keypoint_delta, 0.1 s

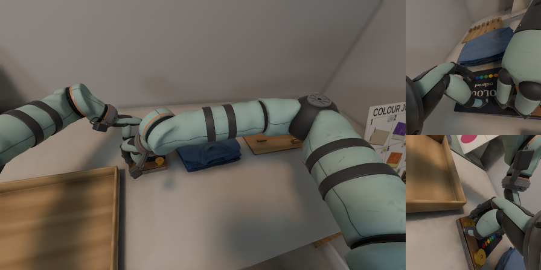R -133 416 303, 0 100 0, -82 0 57, 16, tips 13 24 104, 18 52 105, 3 53 105. L -140 422 393, 31 93 -20, -64 5 -77, 50, tips 16 -10 104, 18 -73 105, 5 -72 104. Base. Head -24 26. Camera 452, 9 68 73, 99 -13 0

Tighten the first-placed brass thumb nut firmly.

R500502504487499506514499493t507528489i498482493m501490496 L501515500495499494501500501t497504501i500500500m499499501 B500500500 E500500
